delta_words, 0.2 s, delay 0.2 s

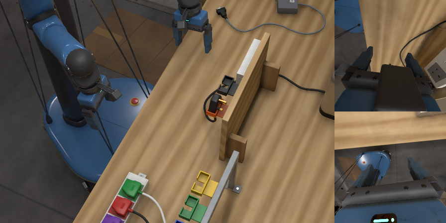R -242 1259 848, 12 99 -2, -35 2 -94, 94. L 31 1259 1098, 6 98 -21, 88 -15 -46, 94. Base. Camera 2241, -3 83 56, 100 4 0

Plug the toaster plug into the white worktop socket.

R right 2 away 1 tipaway 0 L right 2 down 1 away 1 tipaway 0 B484491500
